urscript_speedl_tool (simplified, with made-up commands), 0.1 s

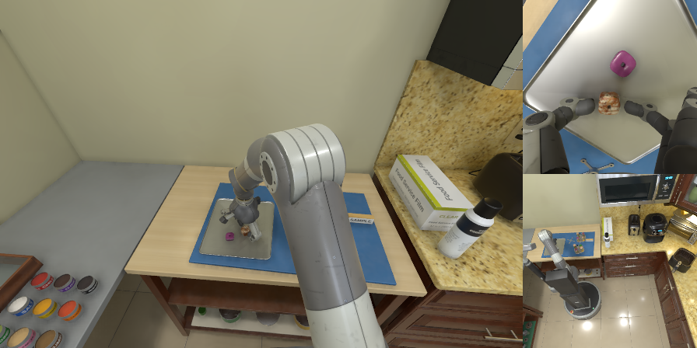R -63 724 543, -3 100 3, -60 -4 80, 45, tips 0 -35 158, 30 125 157, 0 33 160, -30 124 157. Base. Head -2 39. Camera 753, 0 63 78, 100 0 0

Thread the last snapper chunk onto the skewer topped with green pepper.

speedl(in_tool([0.000, 0.000, 0.000, 0.00, 0.00, 0.00]), a=5)
rq_move(185)
set_thumb([0.000, 0.028, -0.001])
set_index([0.000, 0.000, 0.000])
set_middle([0.000, -0.041, 0.001])
set_ring([0.000, 0.000, 0.000])
set_base([0.000, 0.000, 0.00])
set_head([0.00, 0.00])
